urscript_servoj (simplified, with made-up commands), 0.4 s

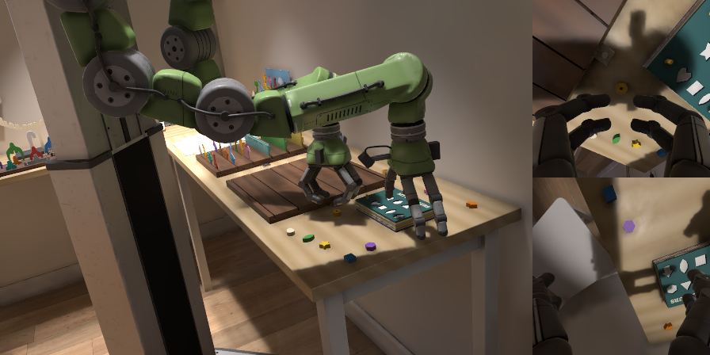R joints -25 7 46 44 140 118 53, 521 2 46, 1 0 -100, -38 93 -1, 126, tips 19 -94 133, 18 93 134, -18 94 134, -18 -94 134. L joints -13 -26 27 104 54 -133 -129, 339 116 19, -2 -8 -100, 98 -22 0, 27, tips 18 22 130, 18 -22 130, -18 -21 130, -18 21 130. Torso joints 735. Base. Camera 593 -839 454, -36 87 -34, 93 33 -16
right: servoj([-0.4283, 0.1141, 0.8033, 0.7595, 2.4410, 2.0589, 0.9189])
right: rq_move(0)
right: set_thumb([0.019, -0.094, 0.133])
right: set_index([0.018, 0.093, 0.134])
right: set_middle([-0.018, 0.094, 0.134])
right: set_ring([-0.018, -0.094, 0.134])
left: servoj([-0.2299, -0.4597, 0.4789, 1.8201, 0.9405, -2.3201, -2.2543])
left: rq_move(200)
left: set_thumb([0.018, 0.022, 0.130])
left: set_index([0.018, -0.022, 0.130])
left: set_middle([-0.018, -0.021, 0.130])
left: set_ring([-0.018, 0.021, 0.130])
set_torso([0.735])
set_base([0.000, 0.000, 0.0000])

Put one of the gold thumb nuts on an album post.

right: set_index([0.018, 0.094, 0.133])
right: set_ring([-0.018, -0.094, 0.133])
left: servoj([-0.2328, -0.4398, 0.4312, 1.8004, 0.8869, -2.2416, -2.3114])
left: rq_move(201)
left: set_thumb([0.018, 0.021, 0.131])
left: set_index([0.018, -0.021, 0.130])
left: set_middle([-0.018, -0.021, 0.131])
left: set_ring([-0.018, 0.021, 0.131])
set_base([0.000, 0.000, -0.0002])
